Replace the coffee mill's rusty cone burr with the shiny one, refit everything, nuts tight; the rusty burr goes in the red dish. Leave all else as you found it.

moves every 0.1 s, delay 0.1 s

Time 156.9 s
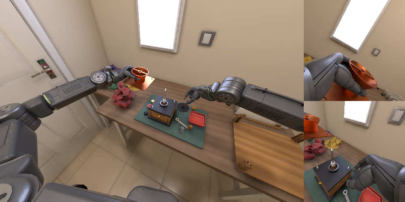C545 R541591346453588505511501599015t513520604i513560606m505536562r491534555l482533550e615557272 L479571376597523498495514401064t511502605i516418606m503432606r490427602l476418589e393569292

R465509523501503497500e467502536 L468497511i501503501m501508498l499497498
R471507519501503497500 L475497508l498491495e502509499
R478506514 L480498506e503508501
R484505511 L484499505e503507502
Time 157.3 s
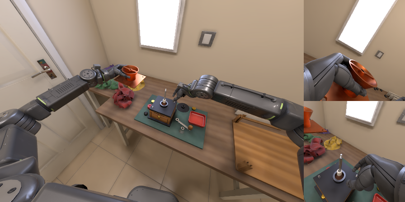C545 R529595354456590506515500599015t513520604i513560606m505536562r491534555l482533550e605558283 L468571380597523498495515401064t512501606i517418606m503432606r490427602l476412585e392572290

R487503509500501499500 L490498503t502486501l500501501e502503502
R488502507500501499500 Le502501502
R492501504 Ll500503502
hold
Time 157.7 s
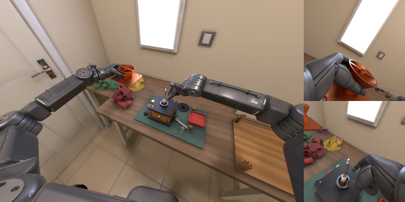C545 R524596358457590507516500599015t513520604i513560606m505536562r491534555l482533550e600558287 L464570381597523498495515401064t512501605i517418606m503432606r490427602l476411585e393572290

hold
R501499499
hold
hold
hold
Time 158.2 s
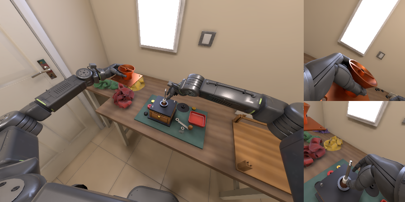C545 R523597359458590507516500599015t513520604i513560606m505536562r491534555l482533550e600558287 L464571381597523498495515401064t512501605i517418606m503432606r490427602l476412586e393572290

hold
R502499498 Ll500501501
hold
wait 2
R499506499
